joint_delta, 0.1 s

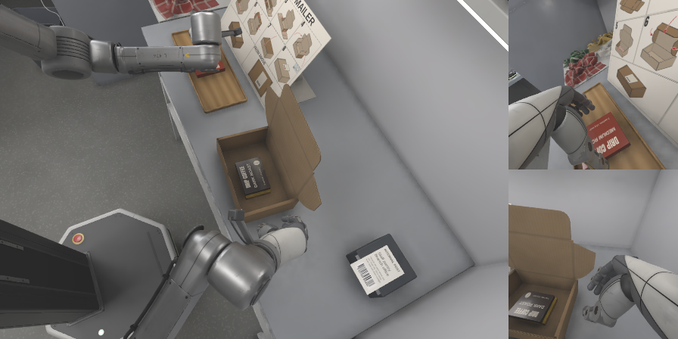R joints 0 24 -20 124 13 -70 57, 538 -204 961, 11 46 -88, 96 -27 -2, 30, tips 15 28 134, 25 74 135, 7 74 135, -12 75 132. L joints 20 19 -18 77 -13 -95 106, 617 411 855, 10 0 -99, -4 -100 0, 92, tips 10 3 134, 25 -105 136, 7 -105 136, -11 -105 132. Torso joints 887. Base. Camera 361 -311 1622, 26 34 -90, 90 -42 10

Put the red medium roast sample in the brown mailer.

R500500500500500500500499t500500500i500499500m500501500r500500500 L501498499489499507505499t500500500i500500500m500501500r500501500 B500500500
